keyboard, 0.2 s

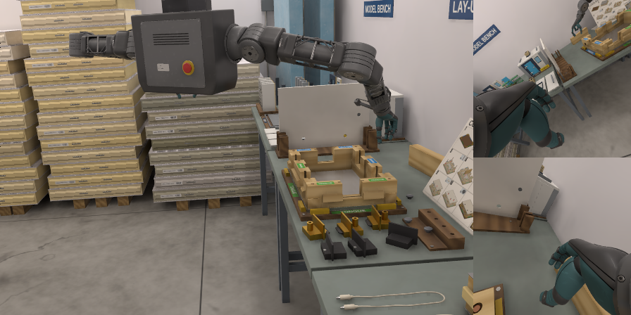R 563 521 1826, -1 100 2, 70 -1 72, 56, tips 15 11 124, 24 82 125, 6 83 125, -10 40 66. L -253 360 2184, 0 100 0, -99 0 -16, 53, tips 15 -13 124, 23 -80 125, 6 -81 126, -10 -40 66. Base. Camera 657, -2 30 95, 100 6 0

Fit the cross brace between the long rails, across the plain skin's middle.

R> d43 f3 s15 e9 j1 x1 L> x1
